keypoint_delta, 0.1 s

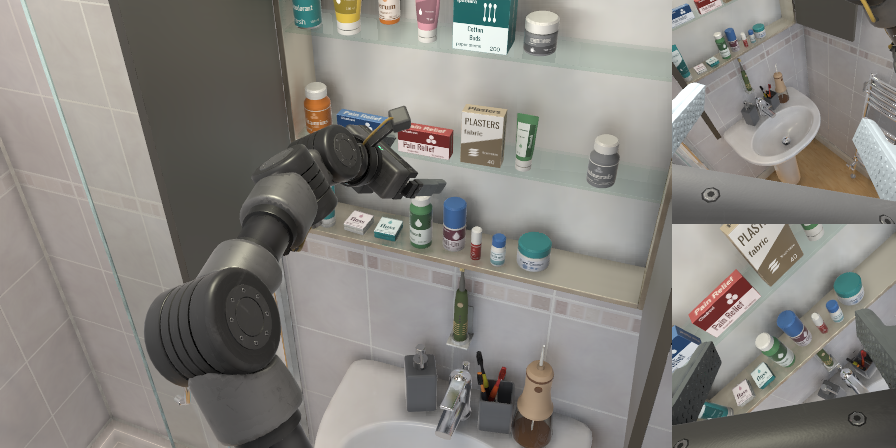R 66 641 939, 58 50 64, 61 26 -75, 100. L -452 541 514, 83 34 44, 31 36 -88, 110. Camera 2240, -4 62 78, 100 7 0

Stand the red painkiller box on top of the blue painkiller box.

R511524531459492510503464547 L500500500
